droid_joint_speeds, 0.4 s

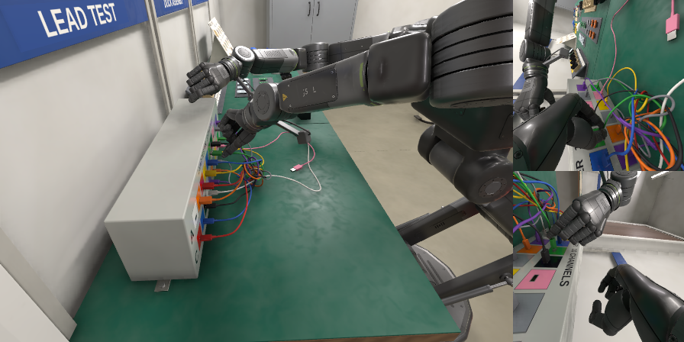R joints 81 30 -70 68 132 -24 -115, 727 -55 194, 84 33 -42, -17 91 37, 6, tips 17 32 106, 18 62 108, 6 43 74, -10 40 66, -21 39 59. L joints 113 26 -123 88 96 -15 -40, 630 36 96, 64 0 -77, 0 100 1, 0, tips 15 -37 125, 17 -52 126, 6 -43 74, -10 -40 66, -21 -39 60. Torso joints 221. Base. Camera 572 623 431, -2 -83 -56, -100 4 -2

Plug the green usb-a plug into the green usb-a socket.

[0.00, -0.01, 0.01, -0.02, 0.00, -0.01, -0.01, 0.94, 0.000, 0.000, 0.000, 0.000, 0.000, 0.000, 0.000, 0.000, 0.000, 0.000, 0.000, 0.000, 0.000, 0.000, 0.000, -0.10, 0.00, 0.12, -0.11, 0.14, -0.09, -0.23, 1.00, 0.002, -0.030, -0.010, 0.004, 0.025, -0.009, 0.000, 0.000, -0.005, 0.000, -0.003, -0.004, -0.001, 0.000, -0.005, 0.000, 0.000, 0.000, 0.000]
